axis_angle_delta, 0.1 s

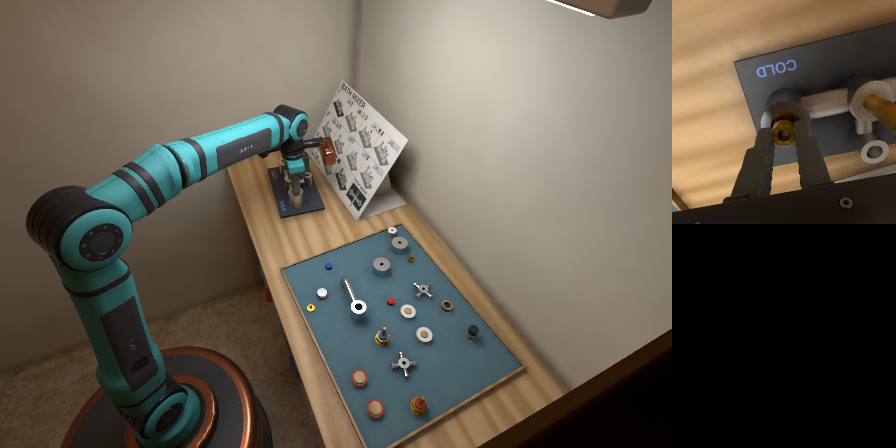R 700 159 91, 0 0 -100, 43 90 0, 20. Camera 214 -563 825, 46 51 -73, 74 -67 0

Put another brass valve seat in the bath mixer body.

position: 0.0 0.2 0.0; rotation: -0.43 -0.33 0.84 0.1; gripper: 1.0
